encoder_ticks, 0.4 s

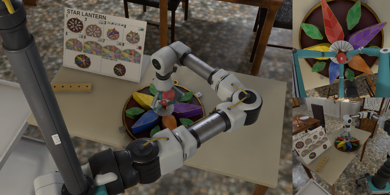R joints 84 84 -82 106 -92 88 18, 436 -424 65, 0 0 -100, -100 -7 0, 34, tips 0 -24 168, 20 12 167, -20 12 167. Torso joints 293. Base. Camera -441 -74 1304, 60 -19 -78, -34 -94 -4
3008,3002,1117,3250,1001,3054,2250,34,0,-24,168,20,12,167,-20,12,167,293,0,0,2048

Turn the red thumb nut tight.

3023,3001,1099,3250,1001,3051,1512,34,0,-24,168,20,12,167,-20,12,167,294,0,0,2048
